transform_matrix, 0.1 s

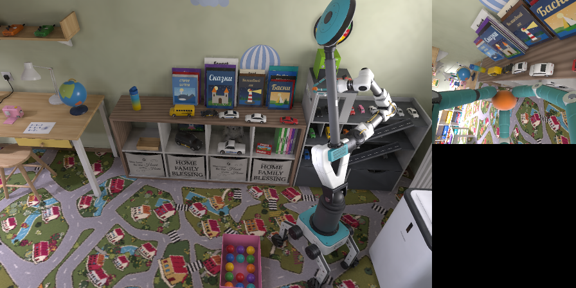R 504 -193 1146, 80 46 -39, -41 -7 -91, 25, tips 0 -18 198, 16 10 198, -16 10 198. Base. Camera -675 1244 2213, 65 -37 -66, -51 -86 0
matrix: 0.446 -0.407 0.797 0.504 -0.886 -0.073 0.458 -0.193 -0.128 -0.910 -0.394 1.146; gripper: 0.025; thumb: 0.000 -0.018 0.198; index: 0.016 0.010 0.198; middle: -0.016 0.010 0.198
base: 0.000 0.000 0.000

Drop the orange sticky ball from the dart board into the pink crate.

matrix: 0.535 -0.515 0.670 0.504 -0.820 -0.125 0.559 -0.159 -0.204 -0.848 -0.489 1.065; gripper: 0.010; thumb: 0.000 -0.009 0.196; index: 0.004 0.003 0.193; middle: -0.003 0.003 0.193
